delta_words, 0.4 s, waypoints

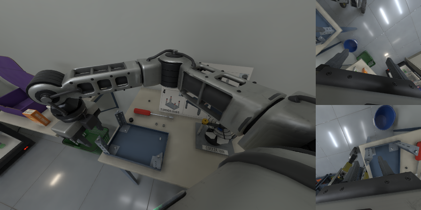R -229 346 186, 1 100 0, 27 0 96, 55. L -458 187 63, 0 100 0, -90 0 -44, 110. Base. Head -26 46. Camera 496, 0 72 70, 100 0 0

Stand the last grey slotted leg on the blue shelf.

R right 0 tipaway 0 L right 0 B500500476 E499499
